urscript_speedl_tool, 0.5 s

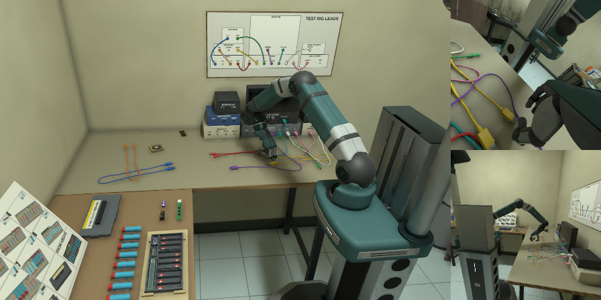R 218 772 1235, 11 99 2, 33 -2 -94, 14, tips 17 26 107, 17 67 108, 6 43 74. Base. Camera 1633, 1 51 86, 100 -2 0

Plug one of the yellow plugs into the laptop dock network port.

speedl(in_tool([0.039, -0.002, 0.084, -0.01, 0.00, 0.09]), a=5)
rq_move(224)
set_thumb([-0.001, 0.002, -0.001])
set_index([0.000, 0.000, 0.001])
set_middle([0.000, 0.001, 0.000])
set_base([0.000, 0.000, 0.000])
